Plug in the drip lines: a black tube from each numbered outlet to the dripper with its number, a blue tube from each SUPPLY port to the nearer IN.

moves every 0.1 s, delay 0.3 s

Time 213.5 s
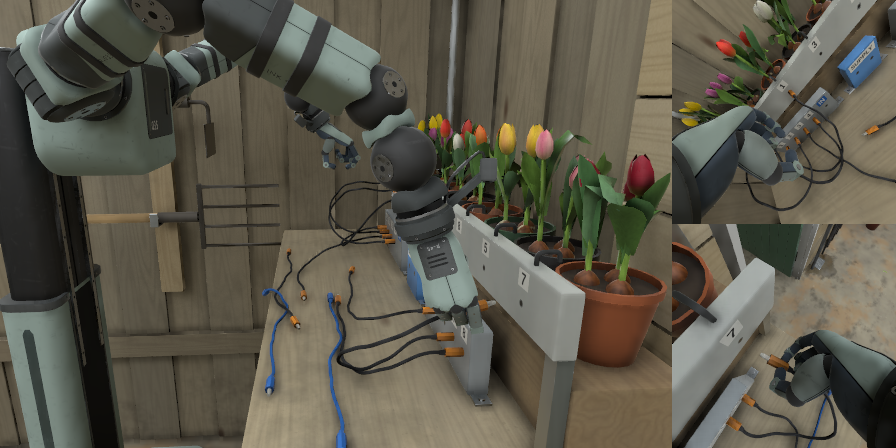C515 R539561380538577551505553415001t514531590i516551591m505538552r492536546e461472373 L502541538500600500400500494012t514478590i514443591m506463563r492466555e438461582

R508498501499505510500
R510498502499505511500
R509498502500504508500
R507498501500503505500
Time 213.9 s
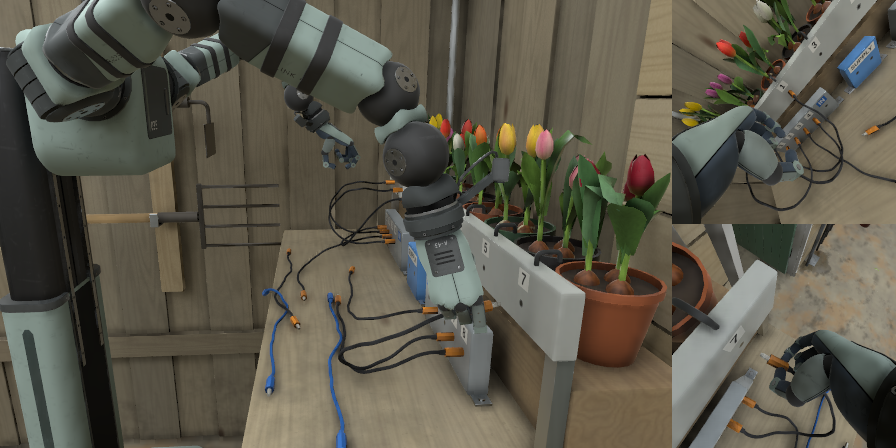C515 R541561380534580549498553415001t514531590i516551591m505538552r492536546e464472376 L502541538500600500400500494012t514478590i514443591m506463563r492466555e438460582

R505498500
R506499500t503511494r500500501
R506499500
R506499501
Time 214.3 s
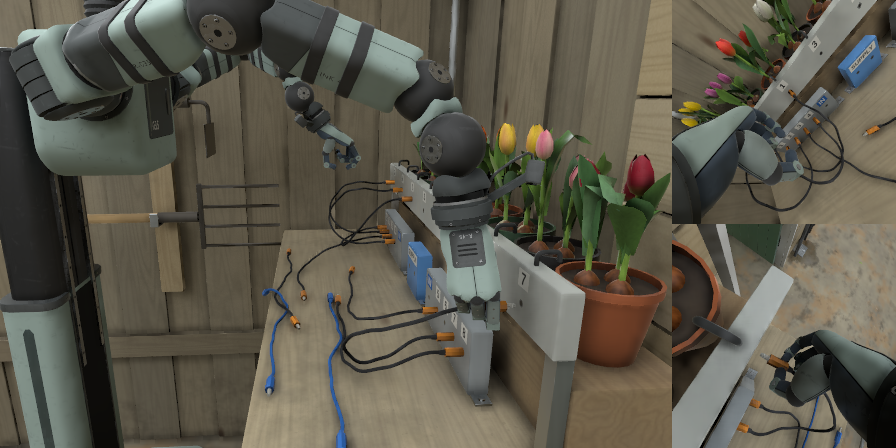C515 R545560381528584547487552415001t514531590i516551591m505538552r492536546e472475387 L503541538500600500400500494012t514478590i514443591m506463563r492466555e438460582

R507498501
R509497502t504514493i502487493
R508498503t505516491i503485491
Rt506518489i504483489
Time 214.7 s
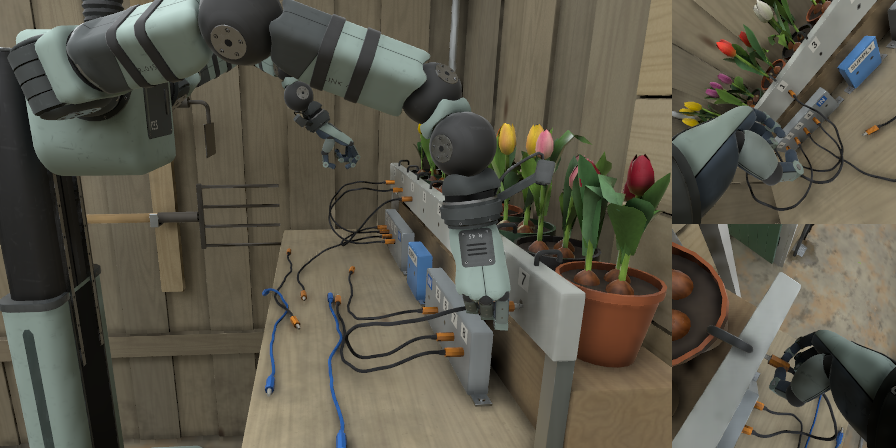C515 R547560380528584547487552415000t514532589i516551591m505538552r492537547e474477390 L502540538500600500400500494012t514478590i514443591m506463563r492466555e438460582

Rt506520487i505480487
Rt506522484i505478484
Rt506523483
Ri505477483
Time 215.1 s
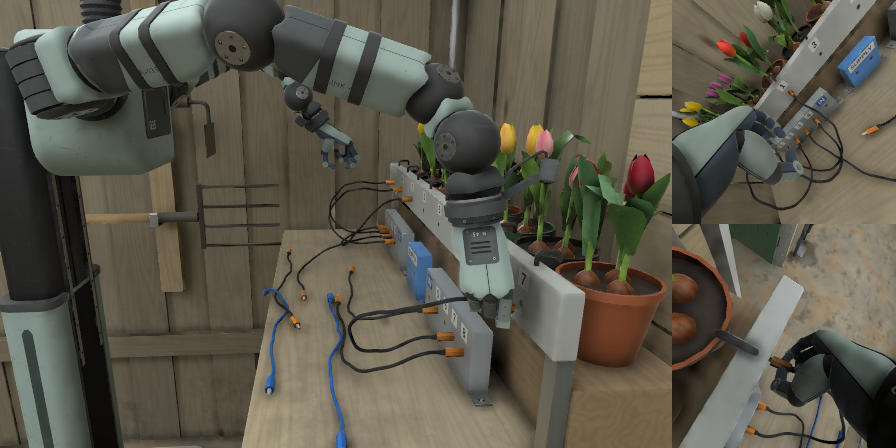C515 R548560381528584547487552415000t513532589i515551591m505538552r492537547e475479393 L502541538500600500400500494012t514478590i514443591m506463563r492466555e438461582

R505499502
R506500502
R507500503
R508500503
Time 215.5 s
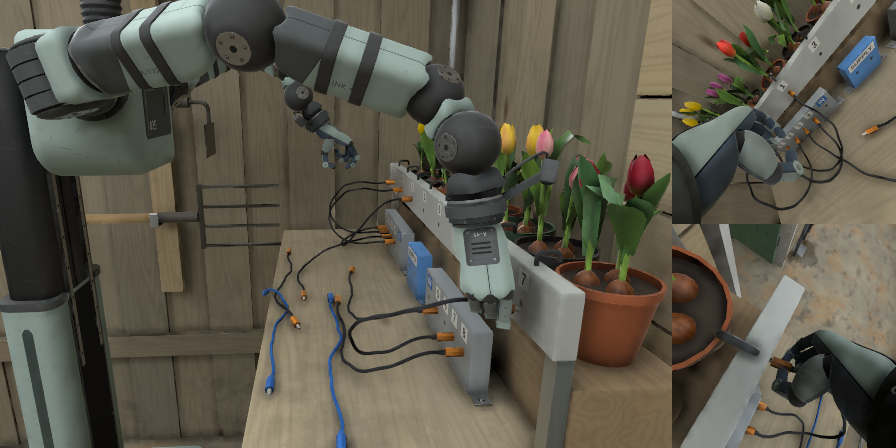C515 R548560381528584547486552415000t512533589i515551591m505538552r492537547e475479393 L502540538500600500400500494012t514478590i514443591m506463563r492466555e438461582

R508500503
hold
hold
hold
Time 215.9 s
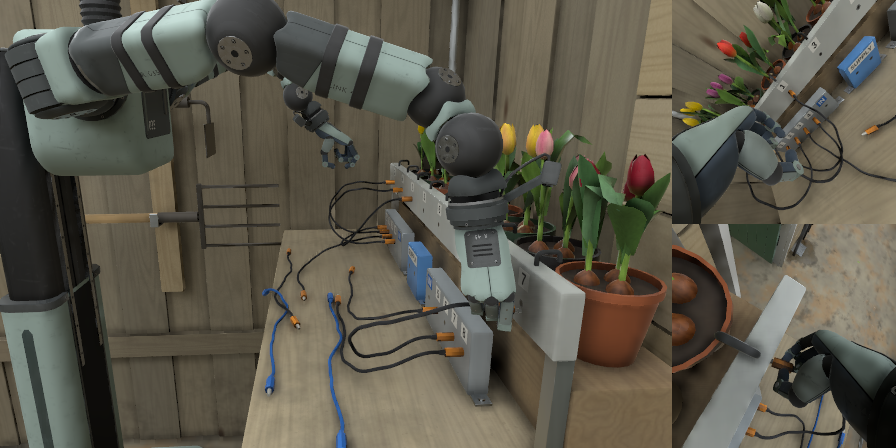C515 R548561380528584547486552415000t510533588i515551590m505538552r492537547e476481394 L502540538500600500400500494012t514478590i514443591m506463563r492466555e438461582

R501499502
R494498501
R488497500
R483496499t508523482i505477483
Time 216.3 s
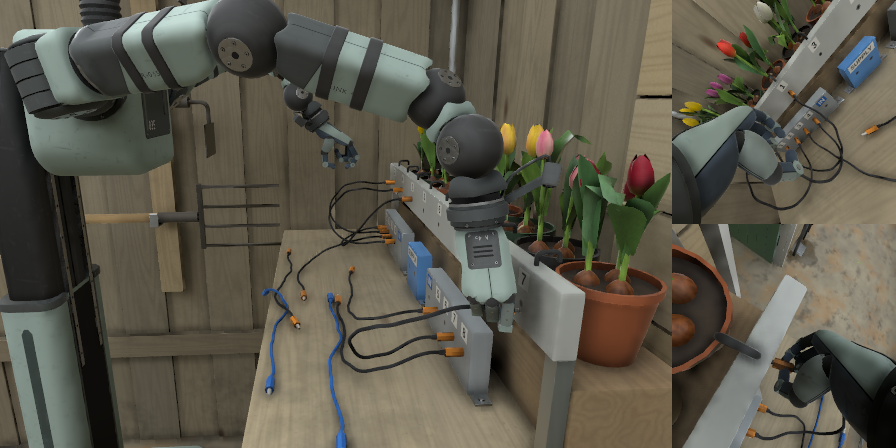C515 R548561380528584547486552415000t509533588i515551590m505538552r492537547e476481394 L502540538500600500400500494012t514478590i514443591m506463563r492466555e438461582

R478494498t507521486i504480487
R478492498t506517490i503483490m500500499r500501499
R485494499t505513493i502487493
R493498500t505511494i502488494r500500499
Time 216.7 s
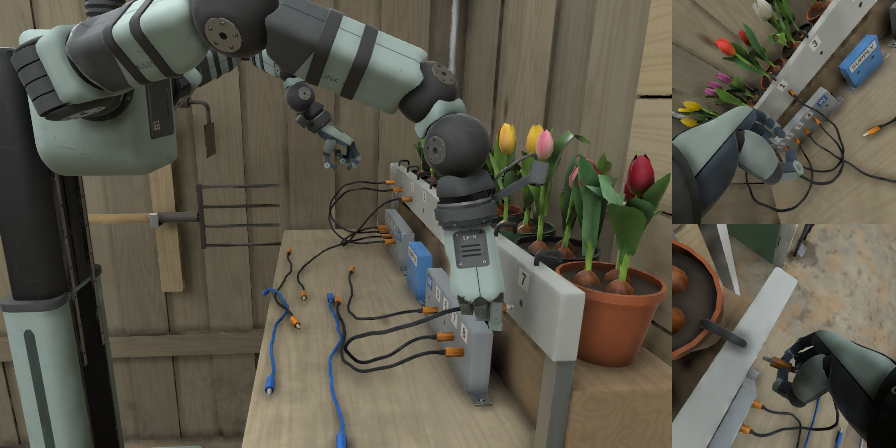C515 R544560381528584547488552415000t511533589i516551590m505538552r492537547e472475388 L503541538500600500400500494012t514478590i514443591m506463563r492466555e438461582

hold
hold
hold
hold
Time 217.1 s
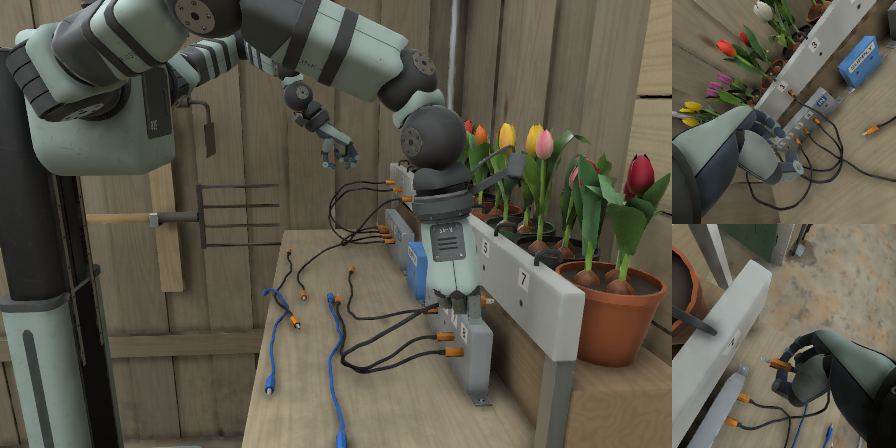C515 R539559380529584547488552415000t512532589i516551591m505538552r492537546e468471382 L502541538500600500400500494012t514478590i514443591m506463563r492466555e438461582

hold
hold
R504500501500500496500
R509502502500500491500
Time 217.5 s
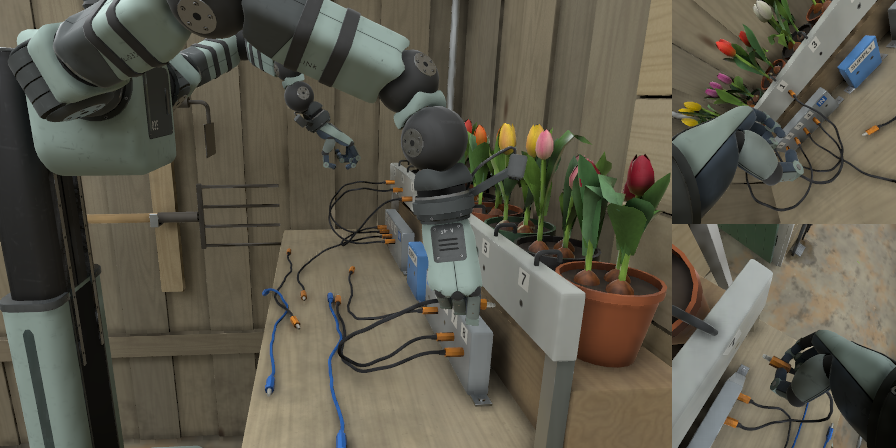C515 R539559380528584547487552415000t513532589i515551591m505538552r492537546e468471382 L502541538500600500400500494012t514478590i514443591m506463563r492466555e438460582

R511503502501500489500
R511502502501500490500
R510500502
R510499502500500498500
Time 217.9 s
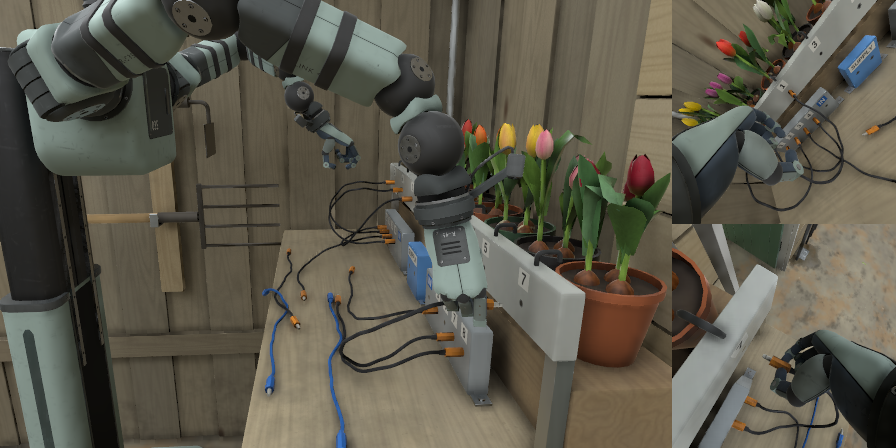C515 R542559380535581547492553415000t513532589i515551591m505538552r492537546e467472380 L502541538500600500400500494012t514478590i514443591m506463563r492466555e438461582

R509499502
R508499502
R507498502
R507497501t503513493i503486492m500499501r500500501
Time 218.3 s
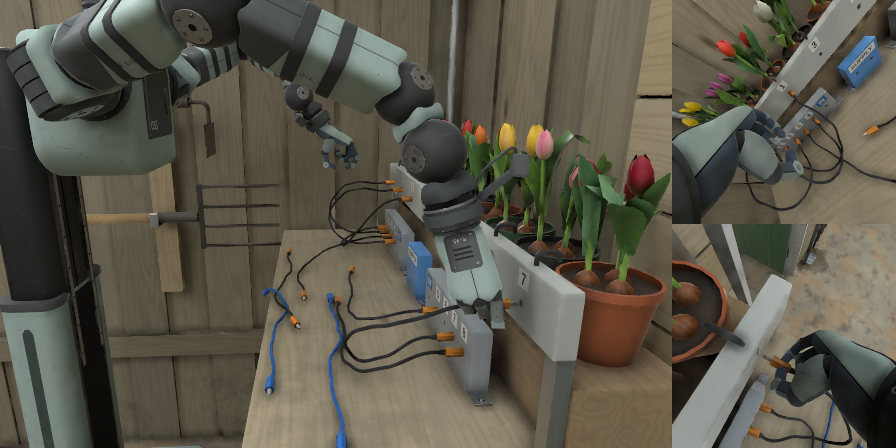C515 R547560381541578548495554416000t513532589i515551591m505538552r492537546e468474380 L502541538500600500400500494012t514478590i514443591m506463563r492466555e438460582

R506498501t503516491i503484490
Rt505518490i504482488
R503499502t506520488i505480486
Rt507522485i505478483
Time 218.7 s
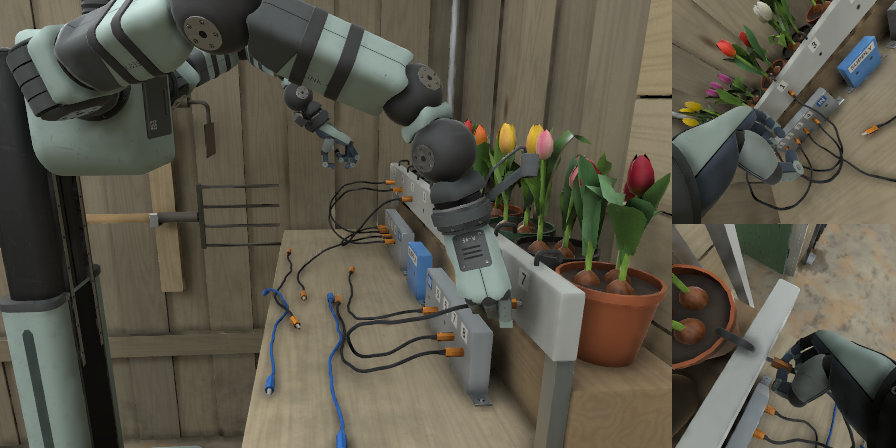C515 R549560381541578547495554416000t511532589i515551591m505538552r492537546e470475383 L502540538500600500400500494012t514478590i514443591m506463563r492466555e438461582

Rt508523483i506476481
hold
R503497502
R502498502
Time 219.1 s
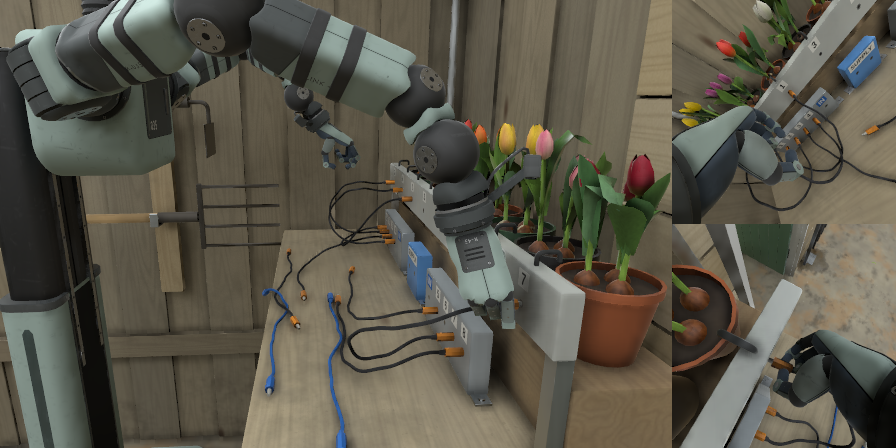C515 R550560381540578547495554416000t510533589i515551591m505537552r492537547e470476384 L502541538500600500400500494012t514478590i514443591m506463563r492466555e438461582

R500500500
R499501500t504513493i503486492
R499501500t499500500i500499500
R499500500i500501500
Rt500500499
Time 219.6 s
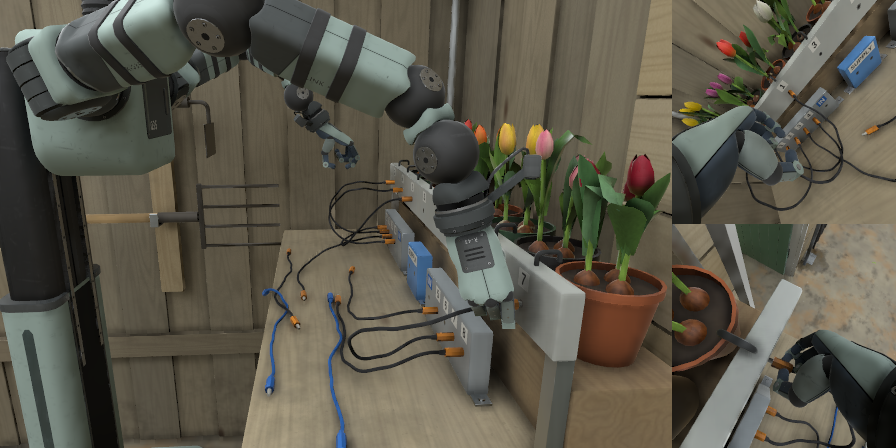C515 R550560381541578547495554416000t510533589i515551591m505537552r492537547e470476383 L502541538500600500400500494012t514478590i514443591m506463563r492466555e438461582

R495500500t501500500
R490500499t501499500i500501500
R486500499t500497500i499504500
R484499498t500497500e492499488
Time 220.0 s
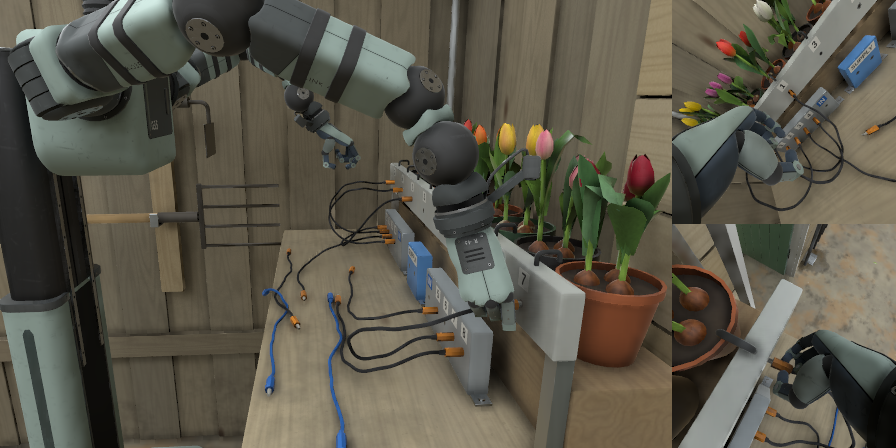C515 R550560381541578547495554416001t509531589i515552591m505537552r492537547e470476383 L502541538500600500400500494012t514478590i514443591m506463563r492466555e438461582

R487498499t500497500i500502500
Rt502497500i500499500m500499505r500499504
Rt503497501i500499500m500498506r500497505
Rt503497501m500499506r500499504
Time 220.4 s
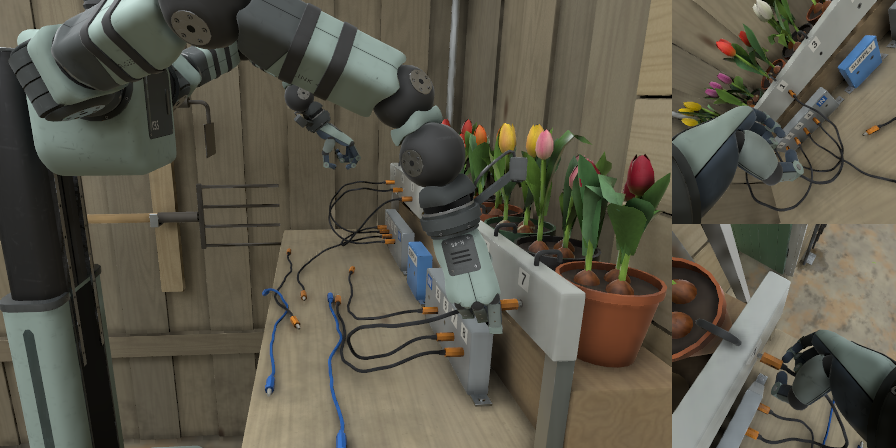C515 R545561380541578547495554416006t510528589i514555591m505537552r492537547e467474378 L502541538500600500400500494012t514478590i514443591m506463563r492466555e438461582

Rm500500505r500499504
Rt502503501i500497501m500501504r500499504
Rt501505500i500496500
Rt501504500i501495500
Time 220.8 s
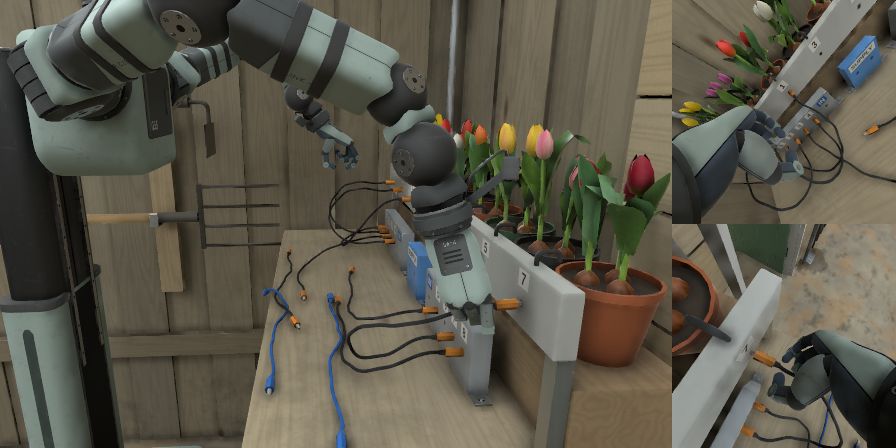C515 R544561380541578547495554416008t513525590i515555591m505536558r492535551e466474377 L502541538500600500400500494012t514478590i514443591m506463563r492466555e438461582

Ri501495500r500500501
R499500500t500501500i500495500
Rt500501500i500495500
R500499500t500503500i500495500
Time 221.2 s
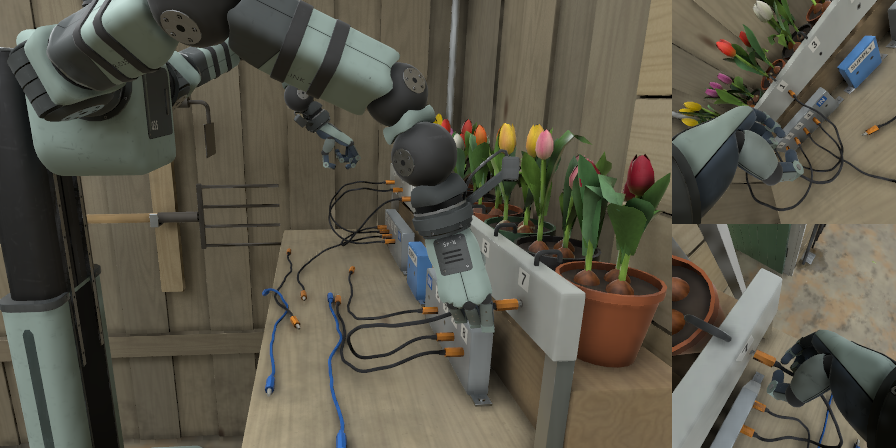C515 R544560380541578547495554416003t514528590i515551591m505537562r492534555e466474377 L502541538500600500400500494012t514478590i514443591m506463563r492466555e438461582

Rt500504500i501495500
R501499501t500504500i500500499
R503499502t501501499i501498499
R505499503t502508496i502491495m500500499r500500499
